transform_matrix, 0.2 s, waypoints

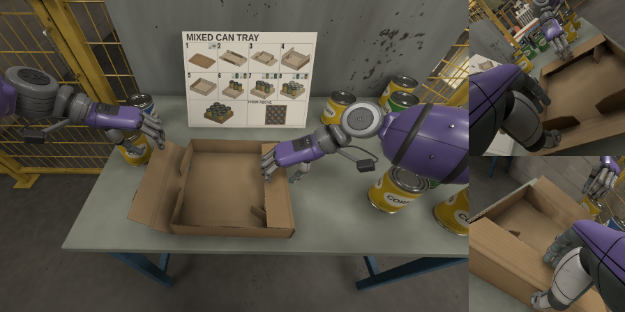R 438 -114 914, 1 12 -99, 1 99 12, 47, tips 15 16 124, 21 77 125, 4 78 125, -12 79 122. L 479 219 982, 6 -25 -97, -19 95 -26, 39, tips 15 -24 124, 21 -81 126, 4 -75 125, -13 -79 121. Base. Head 1 50. Camera 144 2 1351, 64 1 -77, 1 -100 0
right matrix: -1.000 0.006 0.014 0.438 0.008 0.993 0.117 -0.114 -0.013 0.117 -0.993 0.914; gripper: 0.047; thumb: 0.015 0.016 0.124; index: 0.021 0.077 0.125; middle: 0.004 0.078 0.125; ring: -0.012 0.079 0.122
left matrix: -0.980 -0.193 0.056 0.479 -0.201 0.947 -0.252 0.219 -0.004 -0.258 -0.966 0.982; gripper: 0.039; thumb: 0.015 -0.024 0.124; index: 0.021 -0.081 0.126; middle: 0.004 -0.075 0.125; ring: -0.013 -0.079 0.121
base: 0.000 0.000 0.000
head: 0.012 0.873

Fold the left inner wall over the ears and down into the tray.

right matrix: -1.000 0.012 0.004 0.439 0.012 0.996 0.091 -0.119 -0.003 0.091 -0.996 0.903; gripper: 0.045; middle: 0.004 0.075 0.126; ring: -0.012 0.078 0.122
left matrix: -0.995 -0.095 0.021 0.464 -0.097 0.962 -0.257 0.251 0.004 -0.257 -0.966 0.968; gripper: 0.047; thumb: 0.015 -0.016 0.124; index: 0.021 -0.078 0.126; middle: 0.004 -0.078 0.125; ring: -0.013 -0.078 0.122
